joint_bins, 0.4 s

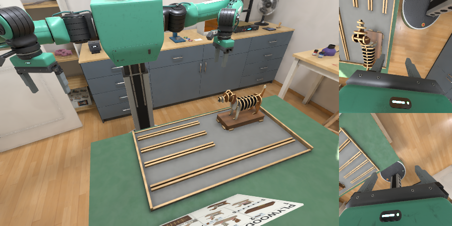R joints 99 74 -83 127 -78 102 -103, 427 -348 391, -1 0 -100, -39 -92 0, 110. L joints 69 100 -65 142 96 -90 -47, 312 409 318, 0 0 -100, -100 -1 0, 60. Torso joints 760. Base. Camera 1040 -106 687, -74 23 -64, 32 95 -3

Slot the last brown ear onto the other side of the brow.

done
